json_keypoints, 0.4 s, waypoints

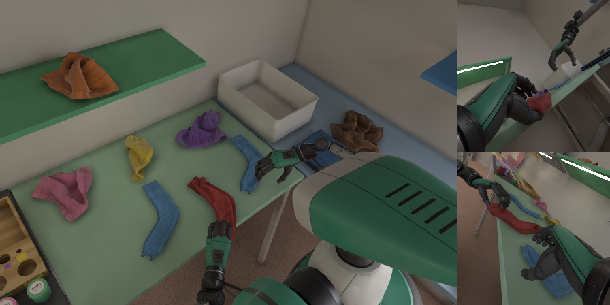R 450 -243 74, 16 28 -95, 50 80 32, 71, tips 15 4 124, 21 89 125, 4 89 125, -13 90 122, -27 91 108. L 405 -6 15, 59 -66 -47, -32 34 -88, 39, tips 15 -18 125, 21 -72 125, 4 -72 125, -13 -72 122, -28 -75 109. Base. Camera 12 437 1015, 48 -50 -72, -65 -76 9
{"right": {"points": [431.4, -276.2, 188.0, 427.6, -279.6, 59.9, 473.4, -206.8, 88.7], "thumb": [15.3, 3.6, 124.1], "index": [21.0, 89.3, 125.1], "middle": [4.0, 89.4, 125.0], "ring": [-12.8, 90.2, 121.7], "little": [-27.1, 91.3, 108.4]}, "left": {"points": [334.6, 73.0, 70.6, 395.6, 3.5, -11.4, 414.5, -16.5, 40.8], "thumb": [15.1, -18.1, 124.7], "index": [21.1, -72.0, 125.3], "middle": [4.4, -72.3, 125.5], "ring": [-12.6, -72.4, 121.7], "little": [-27.6, -74.7, 109.4]}, "base": [0.0, 0.0, 0.000]}

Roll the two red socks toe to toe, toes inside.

{"right": {"points": [431.4, -276.3, 188.1, 427.7, -279.5, 59.9, 473.2, -207.0, 88.6], "thumb": [15.2, 3.3, 124.1], "index": [21.1, 89.4, 125.1], "middle": [3.9, 89.6, 124.9], "ring": [-12.9, 90.4, 121.7], "little": [-27.4, 91.5, 108.5]}, "left": {"points": [333.4, 74.7, 71.0, 396.7, 2.6, -4.4, 410.9, -12.3, 34.8], "thumb": [15.2, -26.9, 124.8], "index": [21.1, -64.6, 125.3], "middle": [4.4, -64.7, 125.5], "ring": [-12.6, -65.0, 121.7], "little": [-27.7, -67.1, 109.4]}, "base": [0.1, -0.1, 0.000]}
